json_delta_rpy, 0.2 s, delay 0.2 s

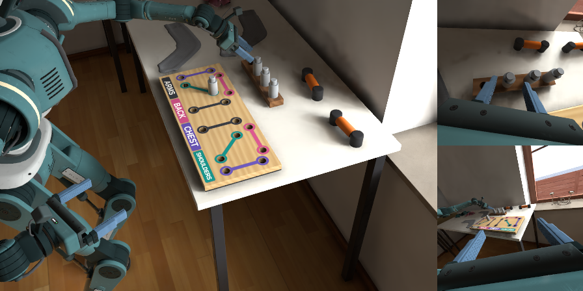R 284 -390 255, 71 70 -10, 69 -72 -5, 110. L 651 350 109, 70 -2 -72, -4 -100 -1, 54. Base. Camera 542 -1016 983, -1 72 -69, 100 -4 -6

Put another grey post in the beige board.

{"left": {"position": {"x": 14.3, "y": -0.2, "z": -22.2}}}
